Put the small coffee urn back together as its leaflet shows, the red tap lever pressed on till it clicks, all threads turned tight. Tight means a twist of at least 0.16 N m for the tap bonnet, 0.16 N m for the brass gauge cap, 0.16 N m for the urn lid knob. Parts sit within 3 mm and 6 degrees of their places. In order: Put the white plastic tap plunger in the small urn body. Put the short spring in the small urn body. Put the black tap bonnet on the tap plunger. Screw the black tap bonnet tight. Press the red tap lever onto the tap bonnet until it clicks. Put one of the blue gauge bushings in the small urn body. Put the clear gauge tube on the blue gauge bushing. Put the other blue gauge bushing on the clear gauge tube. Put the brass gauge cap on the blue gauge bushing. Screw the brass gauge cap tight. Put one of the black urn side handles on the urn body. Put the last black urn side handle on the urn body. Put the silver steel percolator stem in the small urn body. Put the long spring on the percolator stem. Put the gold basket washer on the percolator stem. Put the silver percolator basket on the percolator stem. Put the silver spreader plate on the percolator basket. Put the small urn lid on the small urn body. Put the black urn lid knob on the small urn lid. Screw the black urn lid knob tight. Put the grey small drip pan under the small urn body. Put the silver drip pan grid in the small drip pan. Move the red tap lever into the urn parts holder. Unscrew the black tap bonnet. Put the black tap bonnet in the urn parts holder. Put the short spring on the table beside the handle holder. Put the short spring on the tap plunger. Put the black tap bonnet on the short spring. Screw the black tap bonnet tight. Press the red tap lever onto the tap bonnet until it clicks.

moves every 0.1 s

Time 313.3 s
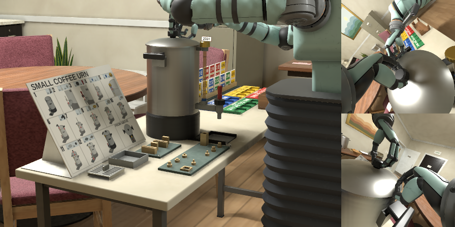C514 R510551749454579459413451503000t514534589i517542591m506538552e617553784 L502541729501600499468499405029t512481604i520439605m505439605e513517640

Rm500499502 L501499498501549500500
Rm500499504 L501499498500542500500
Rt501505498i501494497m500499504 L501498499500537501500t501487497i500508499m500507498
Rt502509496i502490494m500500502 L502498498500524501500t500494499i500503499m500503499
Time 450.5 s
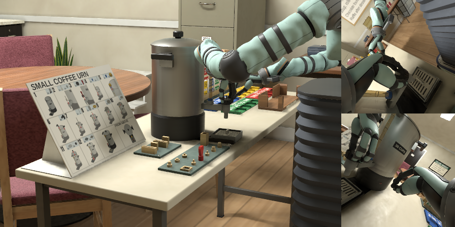C514 R561603741448584486416452526000t512541603i521540601m502540602e668568777 L549600709500600500435500424028t513481604i521441605m505440605e547556622

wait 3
L500498498
hold
Lt503471490i498516496m499516494
Lt504468487i497518494m499518493
Lt504464485i497520494m499520492
L500498498500497500500t505463483i497521493m500521491
L500497498500489500500i497521493
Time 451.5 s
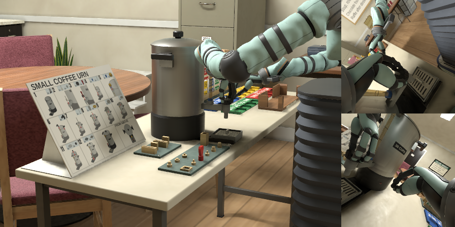C514 R561603741448584486416452526000t512541603i521540601m502540602e669568777 L549600709500600500438500421028t512481604i522441605m505440605e547556621

L500498499500481500500
L501498498500476500500e506507487
L500498498500472501500
L499498499500470501500t512464483
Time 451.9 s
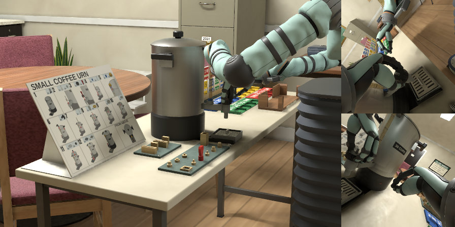C514 R562602741448584486416452526000t512541603i521540601m502540602e669568777 L550600709500600499471499404027t505480603i522442605m508439606e549558616

L499498499500466500500
L499498499500457500500t516464484m496523490e514518494
L499498498500448501500
L500498498500445501500
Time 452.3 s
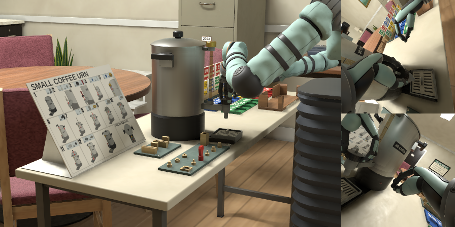C514 R561603741448584486416453526000t512541603i521540601m502540602e668568777 L549600709500600499538499407028t516481604i522441606m506441605e554566614

Rm498503501 L501498499500445501500
L502498499501445501500e542535535
L502498499501444501500t502463483i496522492m499519491e549532543
L502498500500444500500e548522550
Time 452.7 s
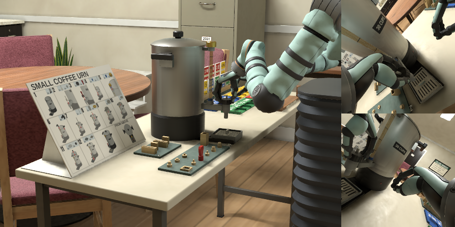C514 R561602741448584486416452526000t512541603i521540601m502540602e668568777 L549600709501600500594499467027t520481604i521441606m504443605e571579627

L502498500499448500500t499462483m500518492
L502498500499458501500e540505543
L501498500500470501500e521497529
L501498500500485501500
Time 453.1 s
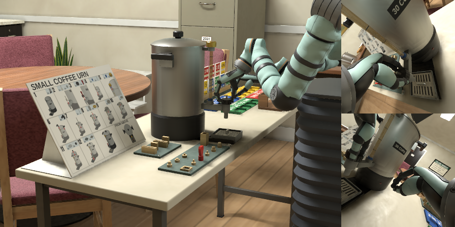C514 R561603741448584486416452526000t512540603i521540601m502541602e668568777 L549599709501600500598499522028t517482605i521441605m506442605e588582645

hold
Lt501462483i496521493
Lt499469488i497517495m499515494
L500498500501499500500t499479494i498511497m499510496
Lt500494499i500504499m500503499
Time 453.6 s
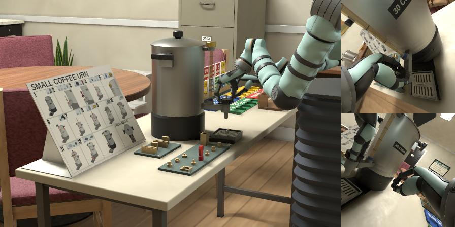C514 R561603741448584486416452526000t512540603i521540601m502541602e668568777 L549599709500600500597500524028t516482605i521441606m505442606e589582646

Lt501500500i500499500m501500500
Lt501501500i500499500m501499500
Lt501501500i500498500m501498500
L501499499t501501500i500498500m500498500
Lt500505499i500494499m500494499
Lt498505499i499494499m500492499
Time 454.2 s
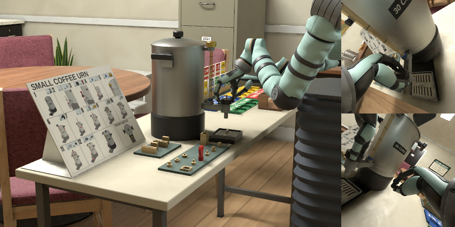C514 R561603741448584486416452526000t512540603i521540601m502541602e668568777 L549599709500600500597500524036t516486605i521437605m506438606e589582646

Lt497503500i499496500m500495500
Lt497500500i499499500m500499500
hold
L501498499500501500500i500501500e495499498
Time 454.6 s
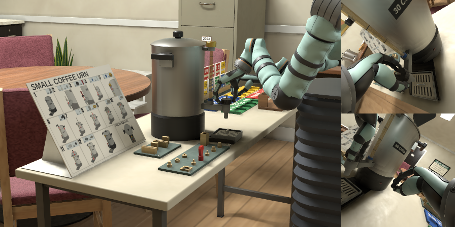C514 R561603741448584486416452526000t512540603i521540601m502541602e668568777 L549599709500600500597500524042t513488604i520433605m506433605e589582646

L501497499500507500500e486499491
L499497499500527500500
L500499499500545500500
L500499497500552499500
